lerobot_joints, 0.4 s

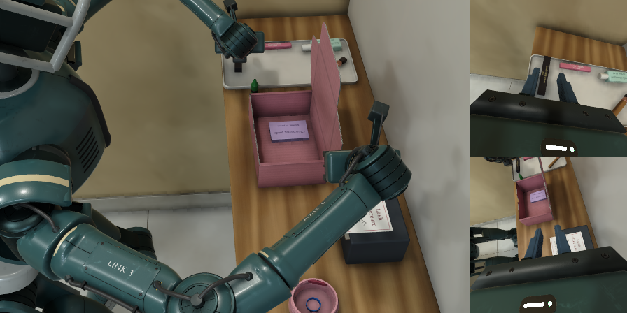R joints 98 46 -83 74 -52 76 -53, 561 -171 223, 10 71 -70, 99 -14 0, 24. L joints 96 46 -108 104 -125 111 134, 488 359 71, 17 74 -65, 98 -20 2, 36. Torso joints 346. Base. Camera 239 -797 1007, 13 65 -75, 98 -20 0
{"right_j1.pos": 97.9, "right_j2.pos": 46.3, "right_j3.pos": -82.6, "right_j4.pos": 74.2, "right_j5.pos": -51.9, "right_j6.pos": 76.3, "right_j7.pos": -53.4, "right_grip.pos": 22, "left_j1.pos": 96.0, "left_j2.pos": 45.9, "left_j3.pos": -107.9, "left_j4.pos": 104.0, "left_j5.pos": -124.8, "left_j6.pos": 111.1, "left_j7.pos": 133.7, "left_grip.pos": 33, "t1.pos": 345.8, "forward.pos": 0.0, "left.pos": 0.0, "turn_left.pos": 0.0}

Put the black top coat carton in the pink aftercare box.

{"right_j1.pos": 98.1, "right_j2.pos": 46.2, "right_j3.pos": -82.6, "right_j4.pos": 74.1, "right_j5.pos": -51.8, "right_j6.pos": 76.5, "right_j7.pos": -53.3, "right_grip.pos": 22, "left_j1.pos": 97.1, "left_j2.pos": 46.5, "left_j3.pos": -111.8, "left_j4.pos": 103.7, "left_j5.pos": -124.7, "left_j6.pos": 107.9, "left_j7.pos": 134.7, "left_grip.pos": 31, "t1.pos": 343.5, "forward.pos": -0.2, "left.pos": -0.2, "turn_left.pos": 0.0}
